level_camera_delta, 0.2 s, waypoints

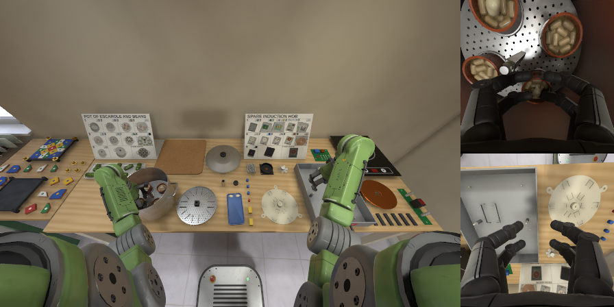R 412 623 344, 0 100 0, -100 0 0, 43, tips 18 -30 146, 18 30 146, -18 30 146, -18 -30 146. L -455 765 326, 8 100 -1, 35 -3 -94, 15, tips 19 16 130, 18 -15 131, -18 -16 131, -18 15 131. Base. Head 0 49. Camera 826, 0 76 65, 100 0 0

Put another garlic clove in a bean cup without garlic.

R500500500500500500501t500499501i500500501m500500501r500500501 L500492502500493500510t500507500i500492500m500492500r500508500 B500499500 E499500
